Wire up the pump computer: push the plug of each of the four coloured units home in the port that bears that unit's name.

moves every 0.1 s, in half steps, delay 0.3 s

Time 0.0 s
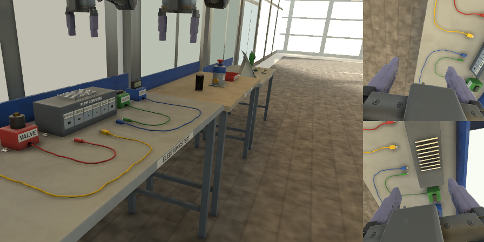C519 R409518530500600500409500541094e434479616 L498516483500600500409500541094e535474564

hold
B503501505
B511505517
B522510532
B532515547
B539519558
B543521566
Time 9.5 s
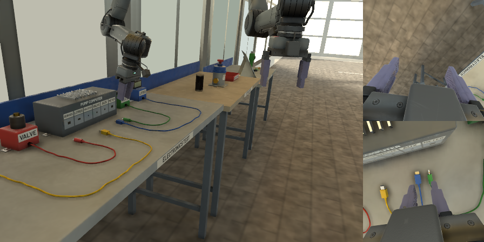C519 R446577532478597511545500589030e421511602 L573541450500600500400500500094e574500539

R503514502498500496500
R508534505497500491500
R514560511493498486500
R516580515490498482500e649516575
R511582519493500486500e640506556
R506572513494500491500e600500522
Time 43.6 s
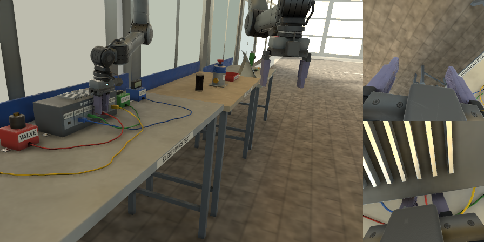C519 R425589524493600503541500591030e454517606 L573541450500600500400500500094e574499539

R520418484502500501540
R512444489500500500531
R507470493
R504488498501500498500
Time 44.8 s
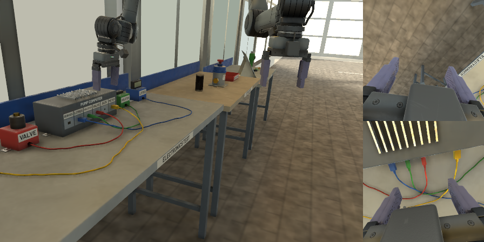C519 R431564520493600504541500591094e437515606 L573541450500600500400500500094e574499539

hold
hold
hold
hold
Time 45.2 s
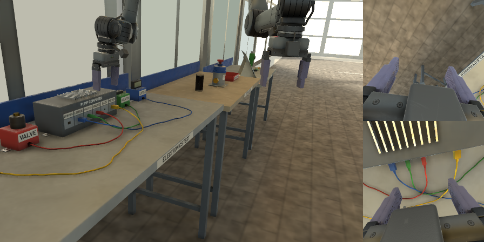C519 R431564520493600504541500591094e437515606 L573541450500600500400500500094e574499539

done
